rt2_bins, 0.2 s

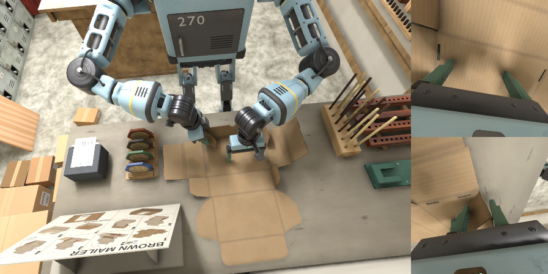R 416 -34 43, -1 34 -94, -100 -5 0, 42. L 505 104 16, 16 1 -99, 5 -100 0, 106. Base. Camera 838 -39 840, -47 0 -89, 8 100 -4

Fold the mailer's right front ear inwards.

0 131 116 137 124 129 127 157 128 128 128 128 128 128 9 128 128 128
